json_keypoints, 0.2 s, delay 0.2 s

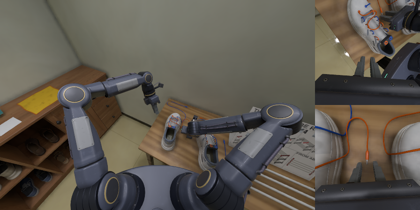R 403 -223 820, 34 -10 -94, -30 -95 -1, 28. L 462 8 1005, -31 -27 -91, -78 -48 41, 13. Base. Head 0 49. Camera 52 -1 1537, 66 0 -75, 0 -100 0
{"right": {"points": [363.0, -210.8, 932.4, 410.6, -199.9, 820.3, 396.3, -245.7, 820.0]}, "left": {"points": [499.6, 40.4, 1114.4, 449.6, 0.4, 1011.6, 475.2, 15.9, 998.3]}, "base": [0.0, 0.0, 0.000], "head": [-0.001, 0.849]}

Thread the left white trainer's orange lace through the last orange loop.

{"right": {"points": [399.4, -221.7, 950.6, 424.2, -204.5, 832.0, 409.8, -250.3, 832.0]}, "left": {"points": [494.1, 53.2, 1116.9, 443.5, 14.9, 1013.7, 472.7, 23.3, 1001.5]}, "base": [0.0, -0.1, 0.000], "head": [0.001, 0.849]}
